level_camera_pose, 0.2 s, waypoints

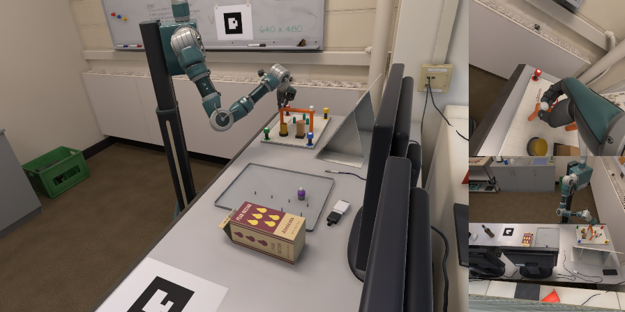R 181 541 1435, -13 98 14, 59 -4 81, 14, tips 17 32 125, 24 63 126, 5 60 125, -10 43 56, -22 42 51. Base. Camera 1420, -5 49 87, 99 10 0
R545635609487598514559496581014t500500500i500500500m500500500r500500500l500500500 B500500500

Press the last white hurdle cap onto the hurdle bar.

R545635608486598514559496581019t500498500i500503500m500504500
